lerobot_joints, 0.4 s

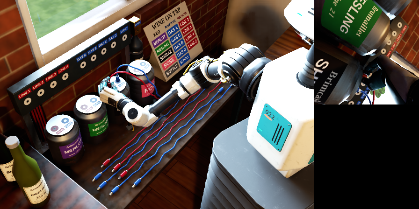R joints -26 45 78 -55 -74 42, 209 -693 214, -44 -90 -2, 89 -44 11, 8, tips 14 33 124, 22 57 127, 7 56 127, -14 49 122, -27 49 110. Torso joints 452. Base. Camera 608 303 1187, -38 -58 -72, -84 53 1
{"j1.pos": -25.8, "j2.pos": 44.7, "j3.pos": 77.6, "j4.pos": -54.8, "j5.pos": -74.5, "j6.pos": 42.5, "grip.pos": 8, "thumb_x.pos": 14.2, "thumb_y.pos": 33.2, "thumb_z.pos": 124.3, "index_x.pos": 22.0, "index_y.pos": 56.8, "index_z.pos": 126.6, "middle_x.pos": 7.1, "middle_y.pos": 55.9, "middle_z.pos": 127.3, "ring_x.pos": -13.8, "ring_y.pos": 49.1, "ring_z.pos": 122.3, "little_x.pos": -27.3, "little_y.pos": 49.1, "little_z.pos": 109.5, "t1.pos": 451.7, "forward.pos": 0.0, "left.pos": 0.0, "turn_left.pos": 0.0}

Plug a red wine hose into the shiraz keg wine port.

{"j1.pos": -25.6, "j2.pos": 44.0, "j3.pos": 77.1, "j4.pos": -54.7, "j5.pos": -73.9, "j6.pos": 42.8, "grip.pos": 0, "thumb_x.pos": 20.2, "thumb_y.pos": 72.8, "thumb_z.pos": 104.1, "index_x.pos": 19.3, "index_y.pos": 32.7, "index_z.pos": 115.3, "middle_x.pos": 5.2, "middle_y.pos": 40.2, "middle_z.pos": 119.3, "ring_x.pos": -11.8, "ring_y.pos": 42.2, "ring_z.pos": 118.8, "little_x.pos": -27.1, "little_y.pos": 49.0, "little_z.pos": 109.5, "t1.pos": 451.3, "forward.pos": 0.0, "left.pos": 0.1, "turn_left.pos": 0.0}
